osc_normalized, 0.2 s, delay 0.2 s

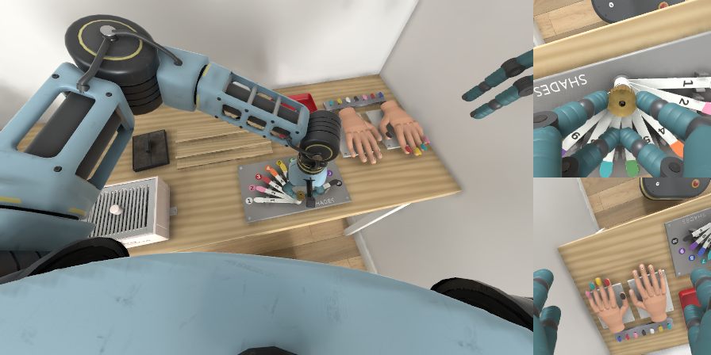R 384 -352 1163, 0 0 -100, 0 100 0, 112, tips 19 -66 131, 19 66 131, -19 66 131, -19 -66 131. L 340 -64 885, 0 0 -100, -4 100 0, 19, tips 19 18 130, 19 -18 131, -19 -7 131, -19 4 131. Base. Head 6 63. Camera 115 4 1377, 45 5 -89, 11 -99 0

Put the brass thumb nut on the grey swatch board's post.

[0.000, 0.000, 0.000, 0.000, 0.000, 0.000, -1.00, 0.000, 0.000, 0.000, 0.000, 0.000, 0.000, 0.000, 0.000, 0.000, 0.000, 0.000, 0.000, 0.000, 0.009, -0.002, 0.001, 0.001, 0.067, 0.62, 0.000, 0.037, 0.005, -0.003, -0.054, 0.013, 0.000, -0.051, 0.016, 0.000, 0.051, 0.017, 0.000, 0.000, 0.000, 0.000, 0.000]
